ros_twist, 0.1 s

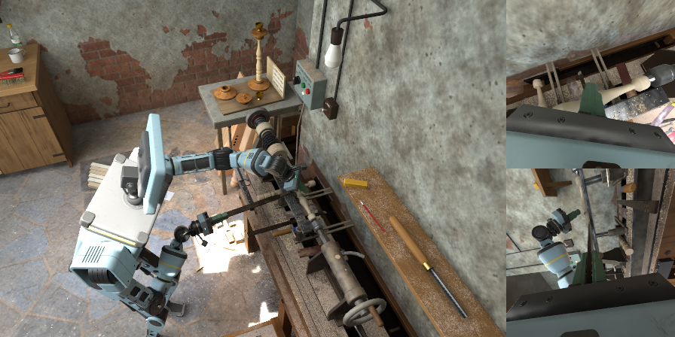R 409 162 999, 83 54 9, 8 4 -100, 7. L 756 296 1083, 65 8 -76, -5 -99 -15, 0. Base. Camera 711 -892 2450, -11 68 -72, 99 15 -1

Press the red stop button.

right_twist: {linear: {x: -0.016, y: -0.007, z: 0.004}, angular: {x: 0.00, y: 0.00, z: 0.00}}
right_gripper: {position: 0.000}
left_twist: {linear: {x: 0.000, y: 0.000, z: 0.000}, angular: {x: 0.00, y: 0.00, z: 0.00}}
left_gripper: {position: 0.000}
cmd_vel: {linear: {x: 0.000, y: 0.000}, angular: {z: 0.00}}
